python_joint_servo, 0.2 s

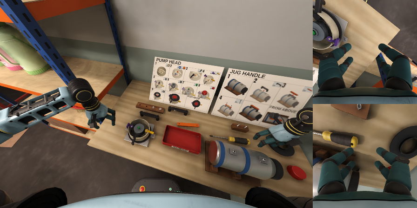R joints 91 106 -107 105 -94 75 -92, 315 -536 80, 0 1 -100, 2 -100 -1, 50, tips 19 -33 131, 19 33 131, -19 33 131, -19 -33 131. L joints 61 68 -67 122 79 -92 -25, 399 258 125, 1 0 -100, -23 97 0, 59, tips 19 38 131, 19 -38 131, -19 -38 131, -19 38 131. Torso joints 723. Base. Camera 129 -1 598, 64 0 -77, 0 -100 0
right.servo_j([1.592, 1.853, -1.861, 1.838, -1.644, 1.311, -1.598])
right.gripper.move(0.050)
right.move_thumb(0.019, -0.033, 0.131)
right.move_index(0.019, 0.033, 0.131)
right.move_middle(-0.019, 0.033, 0.131)
right.move_ring(-0.019, -0.033, 0.131)
left.servo_j([1.064, 1.188, -1.164, 2.135, 1.375, -1.607, -0.431])
left.gripper.move(0.059)
left.move_thumb(0.019, 0.038, 0.131)
left.move_index(0.019, -0.038, 0.131)
left.move_middle(-0.019, -0.038, 0.131)
left.move_ring(-0.019, 0.038, 0.131)
torso.move(0.723)
base.move(0.000, 0.000, 0.000)

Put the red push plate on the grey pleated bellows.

right.servo_j([1.599, 1.969, -1.892, 1.734, -1.634, 1.281, -1.677])
right.move_thumb(0.019, -0.033, 0.130)
left.servo_j([1.065, 1.186, -1.166, 2.135, 1.373, -1.607, -0.430])
left.gripper.move(0.060)
